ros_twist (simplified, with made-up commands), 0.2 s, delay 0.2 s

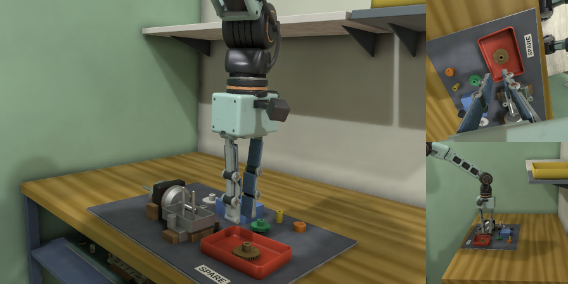R 532 69 72, 0 0 -100, -100 2 0, 24. Base. Camera 95 -313 288, 68 71 -19, 72 -69 3

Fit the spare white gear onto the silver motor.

twist: {linear: {x: 0.125, y: 0.205, z: 0.019}, angular: {x: 0.00, y: 0.00, z: 0.00}}
gripper: {position: 0.025}
cmd_vel: {linear: {x: 0.000, y: 0.000}, angular: {z: 0.00}}
